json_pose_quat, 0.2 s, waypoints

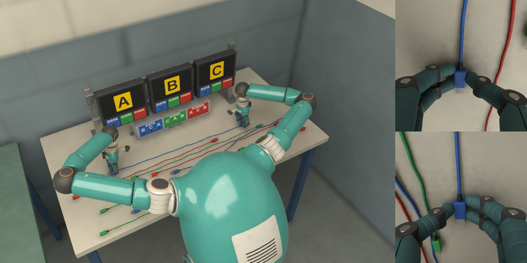R 451 -381 839, 1 -10 -99, 100 -4 1, 13, tips 0 -17 146, 12 13 147, -12 13 147. L 477 314 838, 2 11 -99, -100 3 -1, 11, tips 0 13 145, 12 -15 146, -12 -15 146. Base. Camera -609 439 2087, 63 -33 -70, -48 -88 -2
{"right": {"position": [0.451, -0.381, 0.839], "rotation": [0.041, 0.722, 0.690, -0.033], "gripper": 0.013, "thumb": [0.000, -0.017, 0.146], "index": [0.012, 0.013, 0.147], "middle": [-0.012, 0.013, 0.147]}, "left": {"position": [0.477, 0.314, 0.838], "rotation": [0.043, -0.694, 0.718, 0.032], "gripper": 0.011, "thumb": [0.000, 0.013, 0.145], "index": [0.012, -0.015, 0.146], "middle": [-0.012, -0.015, 0.146]}, "base": [0.000, 0.000, 0.000]}

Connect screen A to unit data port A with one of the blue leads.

{"right": {"position": [0.451, -0.381, 0.838], "gripper": 0.000, "thumb": [0.000, -0.002, 0.139], "index": [0.012, 0.002, 0.142], "middle": [-0.012, 0.002, 0.142]}, "left": {"position": [0.476, 0.314, 0.837], "rotation": [0.042, -0.694, 0.718, 0.033], "gripper": 0.000, "thumb": [0.000, -0.002, 0.138], "index": [0.012, -0.004, 0.142], "middle": [-0.012, -0.004, 0.142]}}
